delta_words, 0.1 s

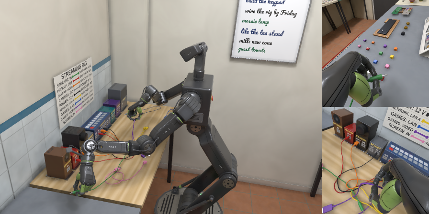R -141 839 1594, 0 94 -34, -100 2 4, 0, tips 18 36 106, 20 50 108, 6 45 64, -10 43 57, -22 42 51. L -355 917 1007, -43 86 -27, -54 0 84, 0, tips 17 -34 106, 19 -54 108, 7 -45 63, -10 -43 56, -22 -41 51. Base. Camera 1826, 2 42 91, 100 -4 0

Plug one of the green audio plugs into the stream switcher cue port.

R right 1 up 10 near 9t500504498i501495497m500500500r500500500l500500500 L right 0 close 1t502482490i504519487m500501501r500501500l500500500 B500500500
